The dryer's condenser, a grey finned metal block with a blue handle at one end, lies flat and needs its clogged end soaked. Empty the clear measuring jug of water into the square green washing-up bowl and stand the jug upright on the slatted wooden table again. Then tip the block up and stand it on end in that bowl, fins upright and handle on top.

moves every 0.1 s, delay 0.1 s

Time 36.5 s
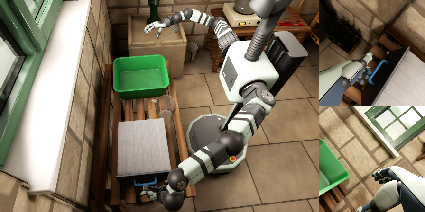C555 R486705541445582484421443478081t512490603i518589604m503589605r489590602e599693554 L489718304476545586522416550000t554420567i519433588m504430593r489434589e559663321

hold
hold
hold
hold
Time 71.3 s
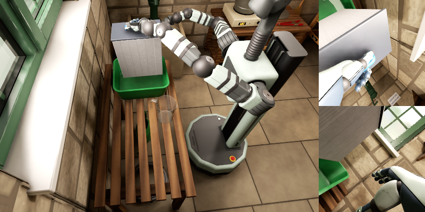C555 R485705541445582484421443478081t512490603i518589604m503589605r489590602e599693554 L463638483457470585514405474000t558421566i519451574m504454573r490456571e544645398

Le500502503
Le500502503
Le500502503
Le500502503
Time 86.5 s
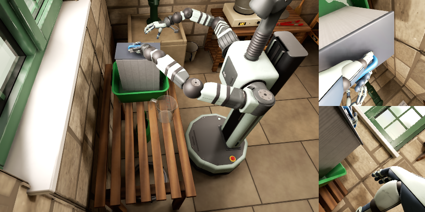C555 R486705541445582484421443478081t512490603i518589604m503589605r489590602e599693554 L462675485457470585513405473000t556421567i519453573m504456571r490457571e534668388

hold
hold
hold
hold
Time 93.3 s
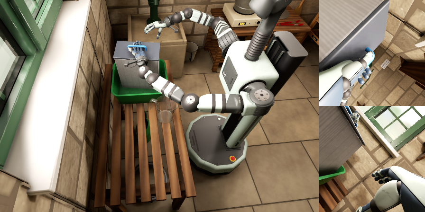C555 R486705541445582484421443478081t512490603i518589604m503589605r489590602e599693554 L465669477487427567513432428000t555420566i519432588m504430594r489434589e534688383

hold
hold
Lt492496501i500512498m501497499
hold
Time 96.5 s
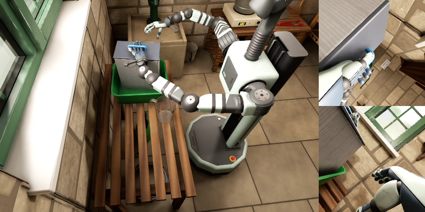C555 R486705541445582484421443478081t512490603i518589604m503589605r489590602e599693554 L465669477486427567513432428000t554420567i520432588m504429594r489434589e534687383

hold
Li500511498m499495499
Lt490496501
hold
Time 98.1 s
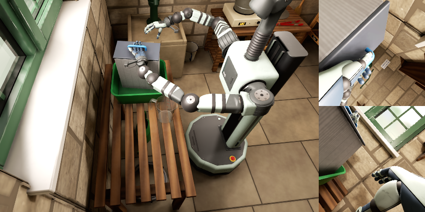C555 R486705541445582484421443478081t512490603i518589604m503589605r489590602e599693554 L465669477486427567513432428000t554419567i519432588m504429593r489434589e534688383

Lt491498501
hold
hold
hold
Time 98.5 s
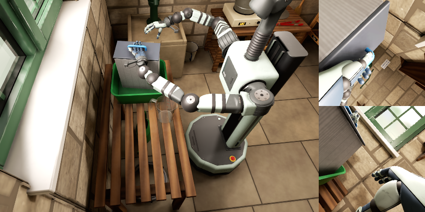C555 R486705541445582484421443478081t512490603i518589604m503589605r489590602e599693554 L465669477486427567513432428000t554420567i519432588m504429593r489434589e534688383

hold
Lt490497501
Li501512499
Lt490496501
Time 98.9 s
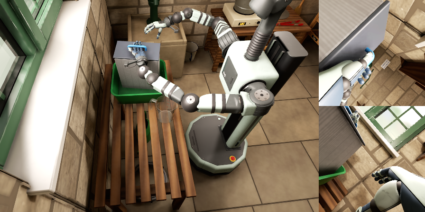C555 R486705541445582484421443478081t512490603i518589604m503589605r489590602e599693554 L465669477486427567513432428000t554420567i519432588m504429593r489434589e534688383

hold
Li501512498m500495499
hold
hold
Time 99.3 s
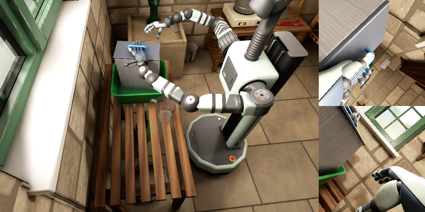C555 R486705541445582484421443478081t512490603i518589604m503589605r489590602e599693554 L465669477486427567513432428000t554420567i520432588m504429593r489434589e534688383

hold
hold
Li500513497
hold
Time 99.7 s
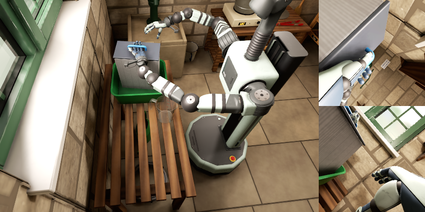C555 R486705541445582484421443478081t512490603i518589604m503589605r489590602e599693554 L465669477486427567513432428000t554419567i520432588m504429593r489434589e534688383

hold
hold
hold
Lt491497501
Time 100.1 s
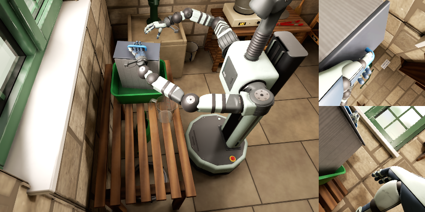C555 R486705541445582484421443478081t512490603i518589604m503589605r489590602e599693554 L465669477486427567513432428000t554419567i519432588m504429593r489434589e534688383

hold
hold
hold
L501501502
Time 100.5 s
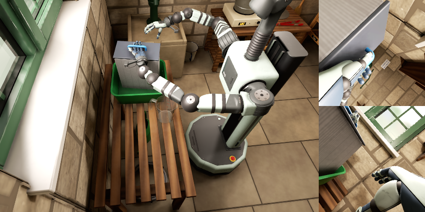C555 R486705541445582484421443478081t512490603i518589604m503589605r489590602e599693554 L465669477486427567513432428000t554419567i519432588m504429593r489434589e534687383

L500500506501500502500
L500500508
L501500508501500502500m500495500
L502500508501500502500t491498501
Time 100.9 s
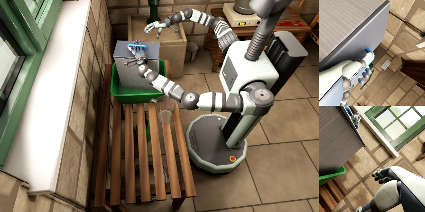C555 R486705541445582484421443478081t512490603i518589604m503589605r489590602e599693554 L465670480486428568513431429000t554419567i519432588m504429593r489434589e534686386

L503499508501500502500
L503499507501501502500
L503499505501501502500m500497500
L503499503t490497501
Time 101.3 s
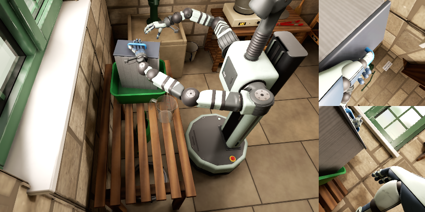C555 R485705541445582484421443478081t512490603i518589604m503589605r489590602e599693554 L465670483486430570513429431000t554420567i519432588m504427593r489434589e535685390

Lm500498500
hold
Lm500499499
Lm500500499
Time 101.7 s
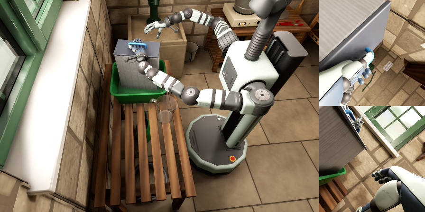C555 R485705541445582484421443478081t512490603i518589604m503589605r489590602e599693554 L465670484486430570513428431000t554420566i519433588m504427594r489434589e535684391

Lt499500500i500498502m500502500
Lt500499499i501487507m500495504r500498501
Lt496496498i502468506m500475508r499485506
Lt494494498i503457496m500455500r498465506
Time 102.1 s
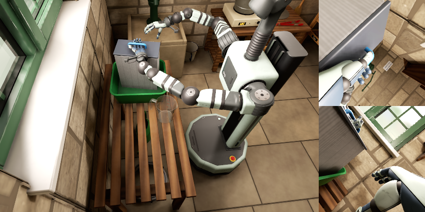C555 R485705541445582484421443478081t512490603i518589604m503589605r489590602e599693554 L465670484487430570513429431000t555420566i519428591m504427594r489434589e535685391

Lt496496498i502467492m500453490r497453495
Lt495497499i501479488m500472489r498464490
Lt496498499i501491492m500489493r499479488
Lt497498499m500495496r499491492
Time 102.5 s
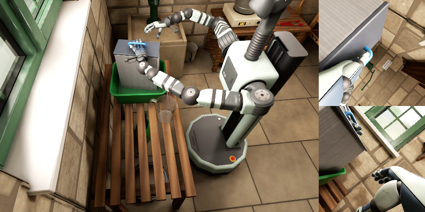C555 R486705541445582484421443478081t512490603i518589604m503589605r489590602e599693554 L465669484488428569514430430021t549415564i522384586m504377592r486388590e535685392

Li500498498m500495495
Lm500495495
Lm500497496
Lm500497497r500498498
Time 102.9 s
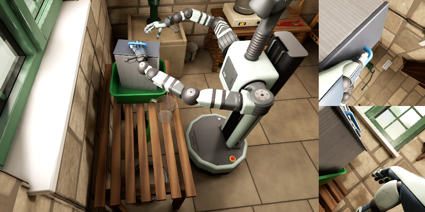C555 R486705541445582484421443478081t512490603i518589604m503589605r489590602e599693554 L465669484488428569514430430024t547413563i522379581m504373588r485380583e535685392

Li500499499m500499498
Lr500498498
hold
Li500499499
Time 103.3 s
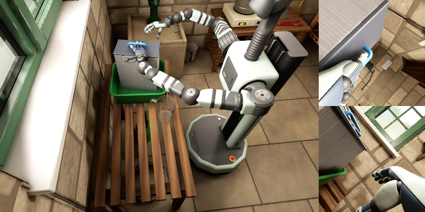C555 R486705541445582484421443478081t512490603i518589604m503589605r489590602e599693554 L465669484488428569514430430024t547413562i522379581m504374589r485378582e535685392

Lm499496495r500501501
hold
Lm499495494
hold
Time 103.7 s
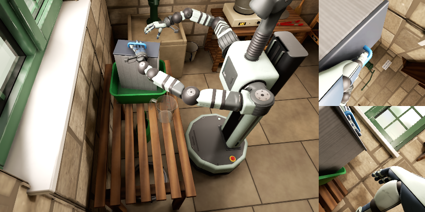C555 R486705541445582484421443478081t512490603i518589604m503589605r489590602e599693554 L465669484488428569514430430024t547412562i522378580m504374589r485378582e535685391

Lm498495493
Lm498494493
hold
Lm498494493
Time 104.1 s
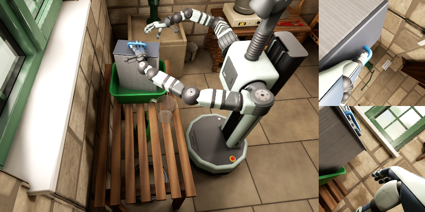C555 R486705541445582484421443478081t512490603i518589604m503589605r489590602e599693554 L465668484488428569515430430025t547412562i522378580m504373587r485378582e535684392

Lm498497495
L502503500m498497496
Lm498497495
Lt499501501m498495492
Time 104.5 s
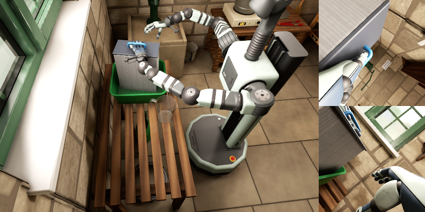C555 R486705541445582484421443478081t512490603i518589604m503589605r489590602e599693554 L465668484488428569515430430025t547412562i522378580m504372587r485378582e535685392

Lm498495492
Lt499501502m498494491
Lm498492490
Lt497500502m497492490
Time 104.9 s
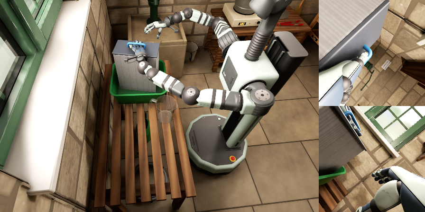C555 R486705541445582484421443477081t512490603i518589604m503589605r489590602e599693554 L465668484488428568515431429025t547413561i522378580m504374588r485378582e535684392

Lt498501502
L503506500
L504506495
L504506488t498500502m496494492
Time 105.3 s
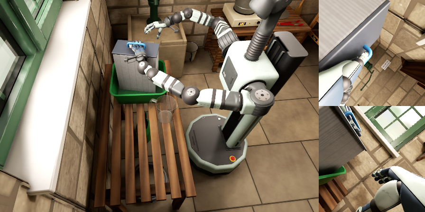C555 R486705541445582484421443478081t512490603i518589604m503589605r489590602e599693554 L465668484488428568516431429026t547413562i522378580m505371585r485378582e535684392

L503506482t498500502
L504504480i500501501m496495493
L504503478i500501500
L502503476t500499499
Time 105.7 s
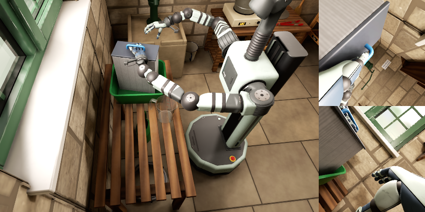C555 R486705541445582484421443478081t512490603i518589604m503589605r489590602e599693554 L466668477488428568515431429027t547414564i522378580m502370585r485378582e534686383

L501503476i500501501m500496494
L500502475
L501499473499500500500m501496495
L501495470m502496495
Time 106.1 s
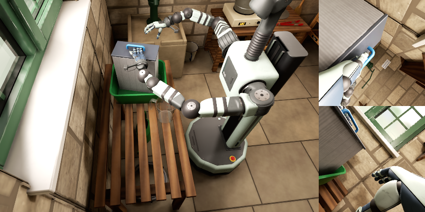C555 R486705541445582484421443478081t512490603i518589604m503589605r489590602e599693554 L466668468488428568514431429026t547413563i522379581m501370584r485378582e534687373

L502489466m502497496
L504484464m502501501
L510484460m501504505
L516485456m501504506
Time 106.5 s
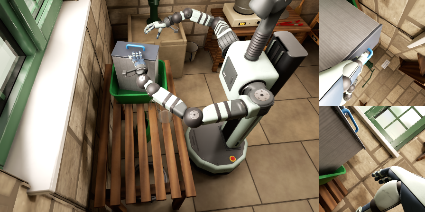C555 R485705541445582484421443478081t512490603i518589604m503589605r489590602e598693554 L467664454488428569514430430027t547413563i522380582m503367579r485378582e535686360

L518486453
L518486454
L517487459m500501501
L515490466
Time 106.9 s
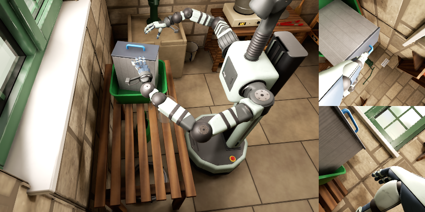C555 R486705541445582484421443478081t512490603i518589604m503589605r489590602e599693554 L474657434487429569514430430025t547413563i522380582m504370585r485378582e542684342

L509494480
hold
hold
hold
